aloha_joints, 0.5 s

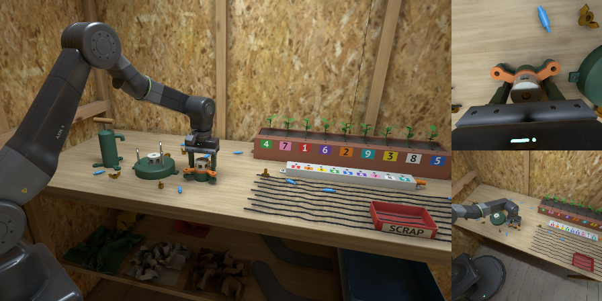R joints -6 49 66 0 65 -21, 659 -6 891, 0 0 -100, -45 89 0, 68. Torso joints 412. Base. Camera 32 -677 1341, 69 62 -38, 67 -74 0
[-0.099, 0.850, 1.160, 0.001, 1.135, -0.367, 0.62, 0.412, 0.000, 0.000, 0.000]

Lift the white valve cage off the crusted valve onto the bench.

[-0.111, 0.777, 1.100, 0.001, 1.267, -0.355, 0.62, 0.412, 0.000, 0.000, 0.000]
